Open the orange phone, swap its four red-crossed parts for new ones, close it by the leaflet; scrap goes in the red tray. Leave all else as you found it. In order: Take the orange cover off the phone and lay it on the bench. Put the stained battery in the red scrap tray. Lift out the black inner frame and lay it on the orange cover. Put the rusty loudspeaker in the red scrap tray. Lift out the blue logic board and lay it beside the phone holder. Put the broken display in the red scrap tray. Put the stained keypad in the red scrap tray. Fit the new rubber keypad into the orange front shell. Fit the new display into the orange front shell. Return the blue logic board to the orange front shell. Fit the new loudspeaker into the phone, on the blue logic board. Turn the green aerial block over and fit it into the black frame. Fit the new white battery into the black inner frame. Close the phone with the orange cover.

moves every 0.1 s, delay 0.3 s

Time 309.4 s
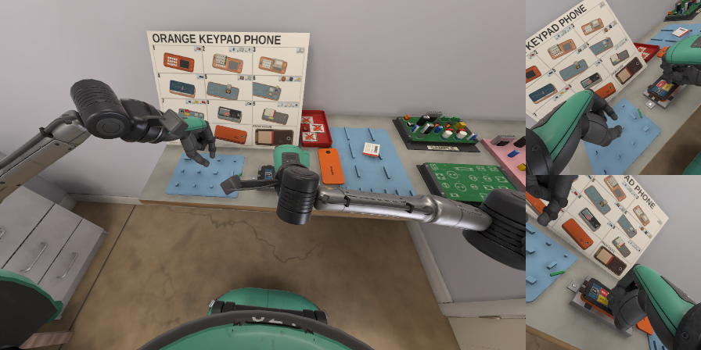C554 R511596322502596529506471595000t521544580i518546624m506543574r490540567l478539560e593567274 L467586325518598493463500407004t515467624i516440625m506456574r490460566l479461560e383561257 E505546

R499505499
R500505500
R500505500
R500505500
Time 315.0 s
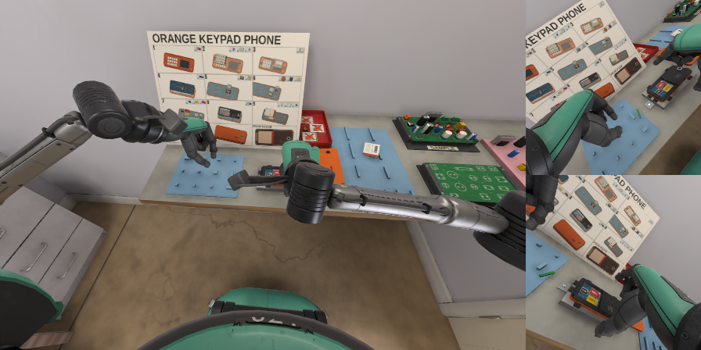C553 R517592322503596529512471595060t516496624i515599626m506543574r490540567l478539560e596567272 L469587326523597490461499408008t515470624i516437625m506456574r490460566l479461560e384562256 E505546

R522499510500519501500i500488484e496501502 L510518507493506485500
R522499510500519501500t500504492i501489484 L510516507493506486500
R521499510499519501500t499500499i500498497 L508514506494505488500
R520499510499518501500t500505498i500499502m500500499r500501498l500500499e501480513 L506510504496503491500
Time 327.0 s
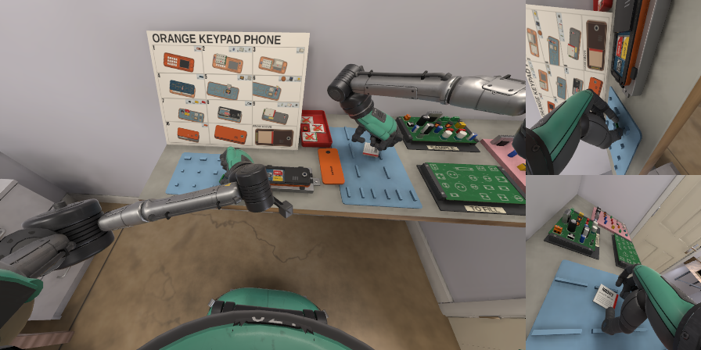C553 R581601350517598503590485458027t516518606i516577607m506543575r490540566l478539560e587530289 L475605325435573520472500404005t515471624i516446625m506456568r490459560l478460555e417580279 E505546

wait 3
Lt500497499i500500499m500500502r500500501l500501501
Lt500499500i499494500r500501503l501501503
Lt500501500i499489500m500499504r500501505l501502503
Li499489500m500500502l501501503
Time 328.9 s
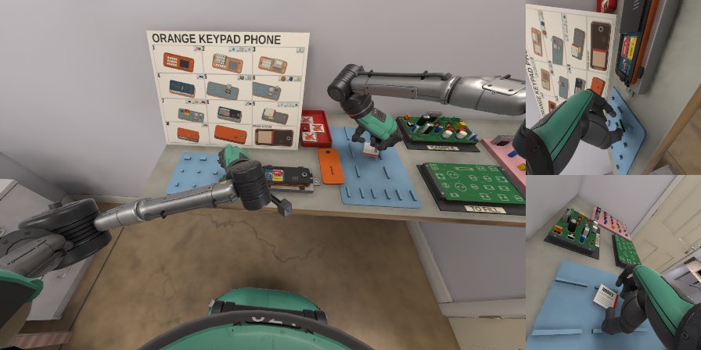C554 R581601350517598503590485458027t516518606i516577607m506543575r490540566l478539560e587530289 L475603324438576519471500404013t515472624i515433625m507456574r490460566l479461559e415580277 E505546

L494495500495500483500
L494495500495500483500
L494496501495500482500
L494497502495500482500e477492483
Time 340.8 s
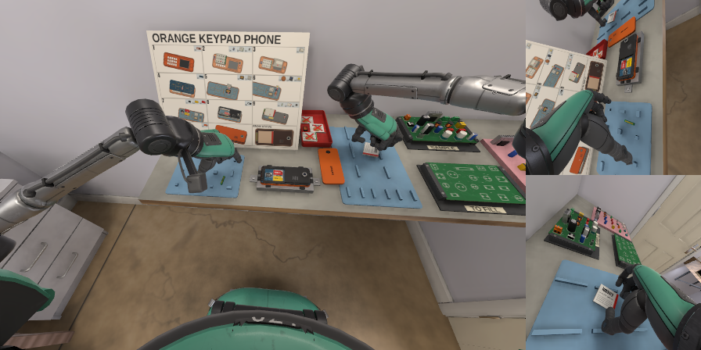C554 R581601350517598503590485458027t516518606i516577607m506543575r490540566l478539560e587530289 L472596324479597514419491442070t515511623i515395624m506457575r491460566l479461559e391567265 E505546

L499503501495518497500t500490491i500510490
L499503501495518497500t500489484i500511483
L500503501495517497500t501491485i501511486
L500503501495517497500t501490490i501510492
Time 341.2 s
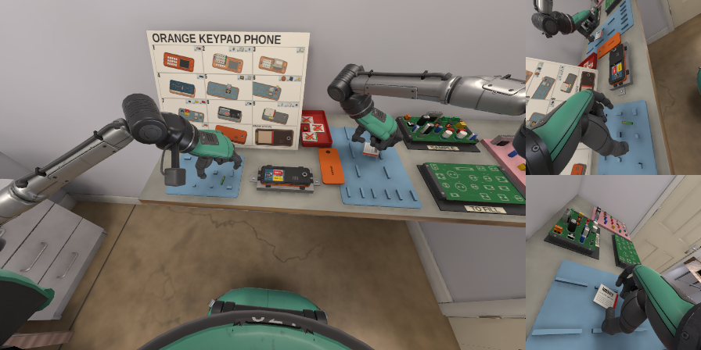C554 R581601350517598503590485458027t516518606i516577607m506543575r490540566l478539560e587530289 L472598324488599511405492469041t516492619i515416619m506457575r491460566l479461559e389565265 E505546

L500504501496515497500t501488496i501510498
L500504501497511498500i501511500
L500504502497508499500t501490500i501505500
L500505502498508499500i501505500
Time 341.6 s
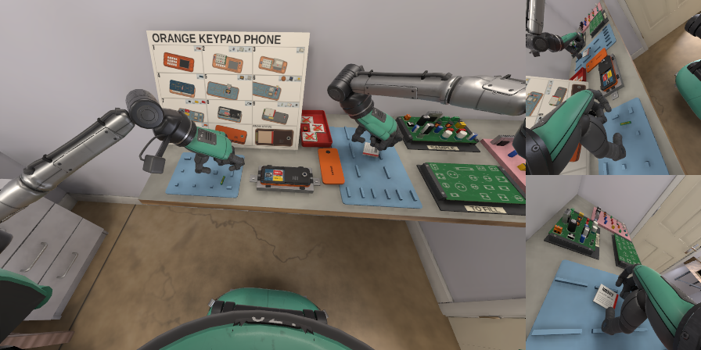C554 R581601350517598503590485458027t516518606i516577607m506543575r490540566l478539560e587530289 L473599324494600507400495492020t517478607i517429608m506457575r491460566l479461559e391566267 E505546

L500505502498508498500i500504500
L500505502498508499500t500502499i500502499
L500505502498507499500i500504499m500500498r500500498l500500499
L501505502498507499500t500499500i500501500m500500499r499500500l500500501
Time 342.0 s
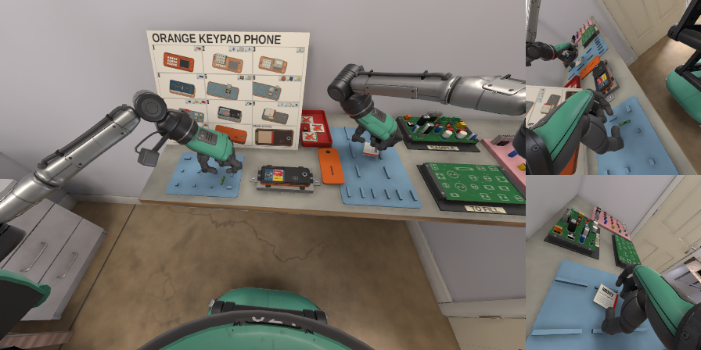C554 R581601350517598503590485458027t516518606i516577607m506543575r490540566l478539560e587530289 L473601325497600504400497505009t518470607i518436608m506457574r491460566l479461559e393567269 E505546

L500505503498507499500t500496500m500500501
L500504503498507499500t500499500i500501500m500500501r500500501
L500503501498506499500t500499499i500503499m500500499r500500499l500500499
L500502501t500499500i500501500m500499500r501500500l501500500
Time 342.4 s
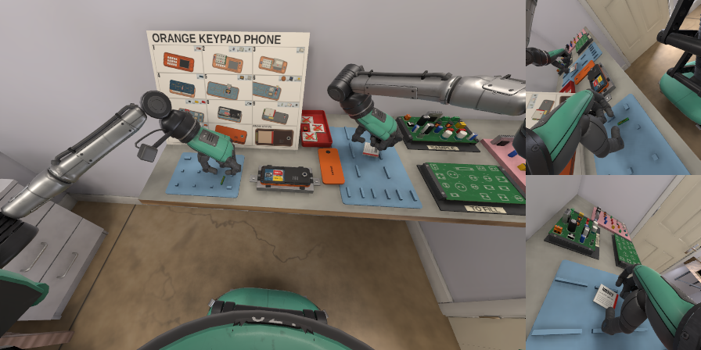C554 R581601350517598503590485458027t516518606i516577607m506543575r490540566l478539560e587530289 L473604326499600502401499514009t517471607i518437608m506457573r490460566l478461560e396569271 E505546

Lt500498499i500502499r500500499l501500499
Lt500499500i500499500m500500501r500500501l500500501
hold
hold
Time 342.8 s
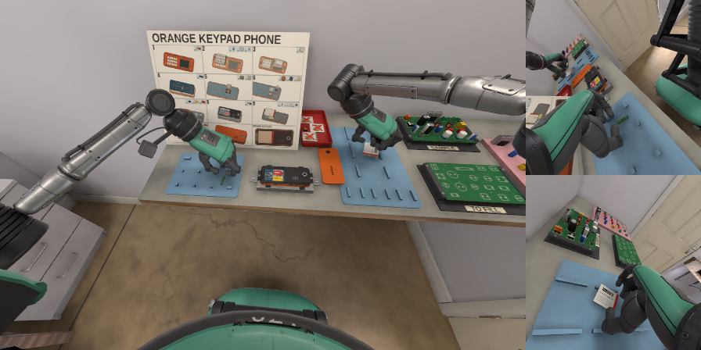C554 R581601350517598503590485458027t516518606i516577607m506543575r490540566l478539560e587530289 L473605327500600500402500519006t517469606i518438607m506456574r490460566l479461560e397569272 E505546

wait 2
L500502495
L500505492
L500507492
L500507495
L500504498
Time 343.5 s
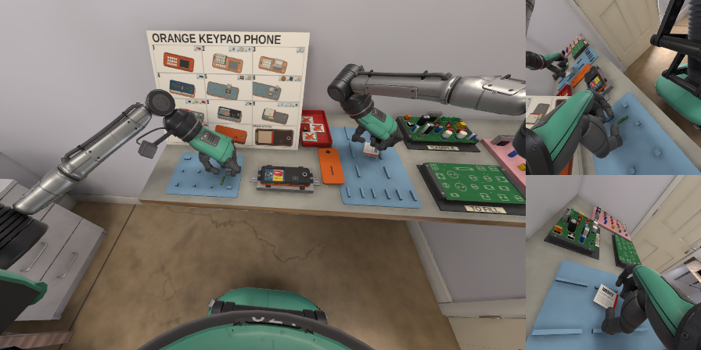C554 R581601350517598503590485458027t516518606i516577607m506543575r490540566l478539560e587530289 L473605325500600500402500519006t517469606i518438608m506457574r490460567l478461560e396569271 E505546

hold
hold
L499500499
L499501499
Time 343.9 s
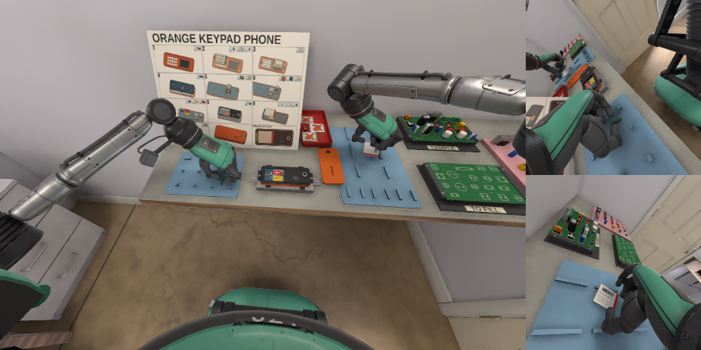C554 R581601350517598503590485458027t516518606i516577607m506543575r490540566l478539560e587530289 L473608324500600500402500519006t517469606i518438608m506457574r490460567l478461560e396570270 E505546

L500503500
L500504500
L500503500
L500503500
L500500500
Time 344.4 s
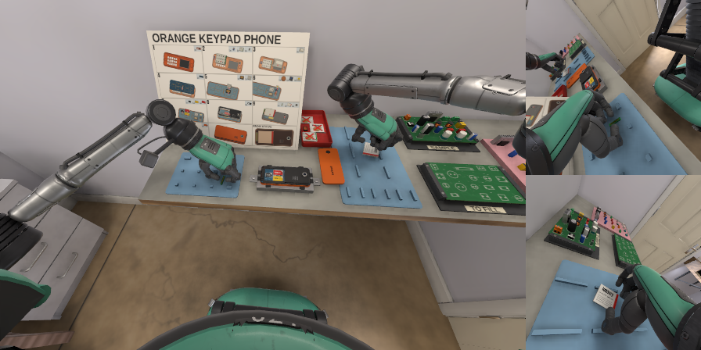C554 R581601350517598503590485458027t516518606i516577607m506543575r490540566l478539560e587530289 L473609324500600500402500519006t517469606i518438608m506457574r490460567l478461560e396570269 E505546

hold
Li499499501
hold
hold
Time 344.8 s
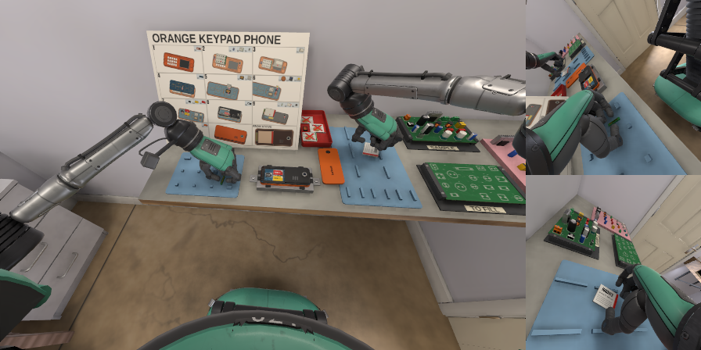C554 R581601350517598503590485458027t516518606i516577607m506543575r490540566l478539560e587530289 L473609324500600500402500519006t517469606i518438607m506457574r490460567l478461560e396570269 E505546

hold
L500499500
Lt500498501i500502501
L500499500t500495500i500505500
Li501505500
Li501506500
Li501505500
Lt500499500i500505500
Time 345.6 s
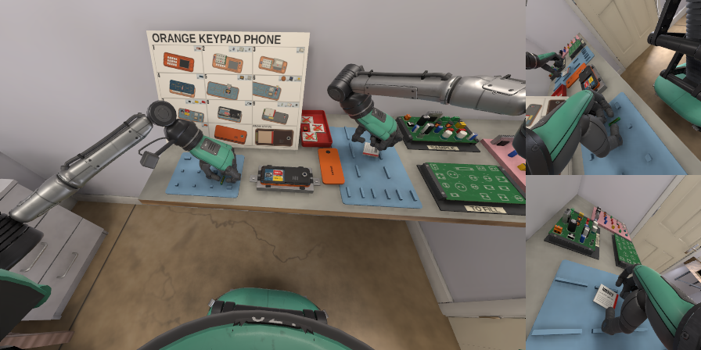C554 R581601350517598503590485458027t516518606i516577607m506543575r490540566l478539560e587530289 L473609324500600500402500519002t517466606i518440608m506457574r490460567l478461560e396570269 E505546

Lt500499500i500505499
Lt500497500
Lt500502500i500501499
Lt500499499i500503498m500500499r500500499l501500499
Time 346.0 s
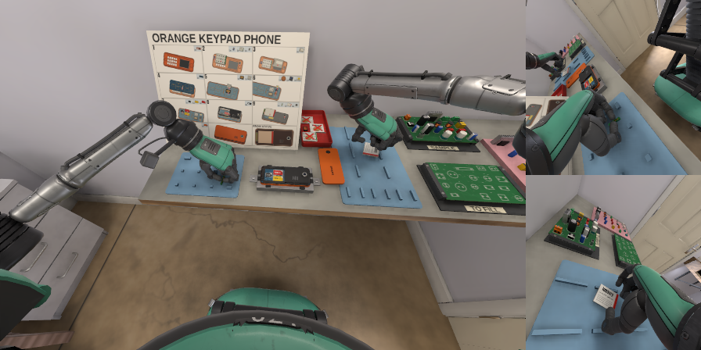C554 R581601350517598503590485458027t516518606i516577607m506543575r490540566l478539560e587530289 L473609324500600500402500519000t517463606i519447608m506457574r490460567l478461560e396570269 E505546

Lt501498498i501504498m500500497r500500497l501500497
hold
Lm500500497r500500497l500500497
Lt500496499m500500497r500500497l500500498
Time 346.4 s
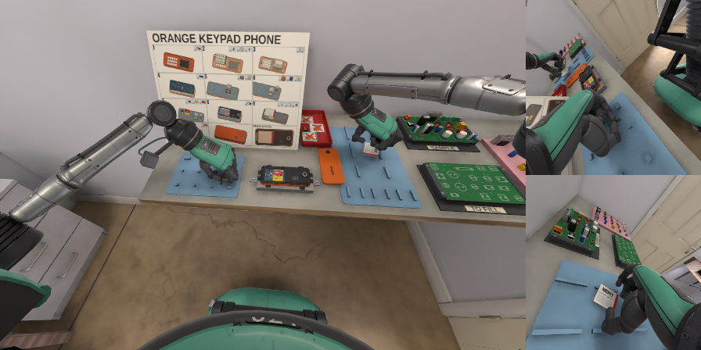C554 R581601350517598503590485458027t516518606i516577607m506543575r490540566l478539560e587530289 L473609324500600500402500519000t517464606i519448608m506457573r490460566l479461560e396570269 E505546

Lm500500497r500500497l500500498
Lm500500497r500500497l500499498
hold
Lm500499498r500499498l500499498
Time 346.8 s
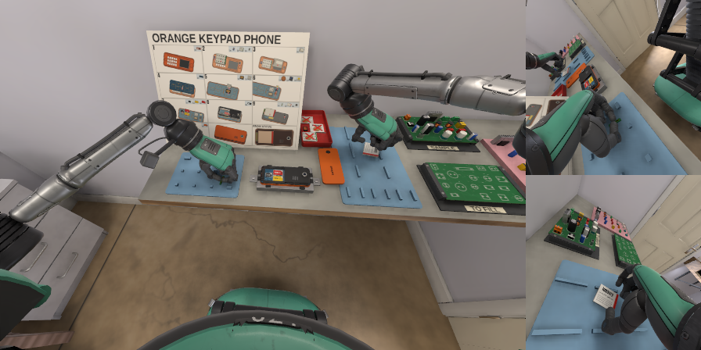C554 R581601350517598503590485458027t516518606i516577607m506543575r490540566l478539560e587530289 L473609324500600500402500519000t518464606i519448608m506457569r490460562l479460556e396570269 E505546

L500498500
L500495500
L501490500m500500499r499499499
L504486499
